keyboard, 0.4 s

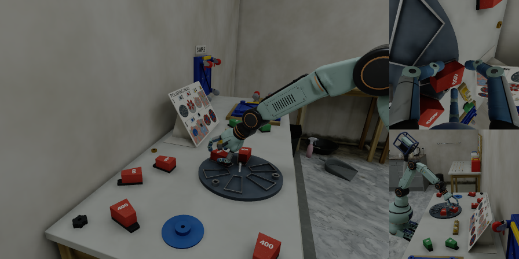R 97 432 839, -45 77 46, -18 -58 79, 64, tips 0 -30 146, 28 16 147, -50 29 146. Base. Camera 499, 0 36 93, 100 0 0

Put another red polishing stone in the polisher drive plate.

> a39 r35 s38 x1
